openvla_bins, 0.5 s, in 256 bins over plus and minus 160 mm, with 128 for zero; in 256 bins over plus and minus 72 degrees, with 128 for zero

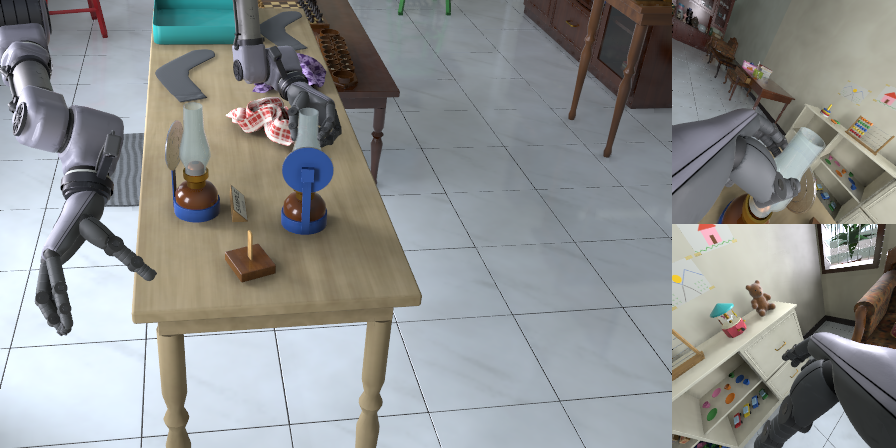R -283 89 983, 57 82 -6, -73 47 -49, 96, tips 15 -12 123, 26 105 124, 5 106 125, -16 106 122, -40 102 103. L -53 -170 1544, -18 82 -54, -98 -12 14, 36, tips 15 -21 124, 23 -71 125, 5 -74 125, -12 -42 56, -28 -40 51. Base. Camera 889, 6 -84 -54

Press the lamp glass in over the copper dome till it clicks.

128 128 128 128 128 128 255 128 128 128 128 128 128 128 128 128 128 128 128 128 128 128 128 133 132 128 128 128 57 128 128 128 128 128 128 128 128 128 128 128 128 128 128 128 128 128 128
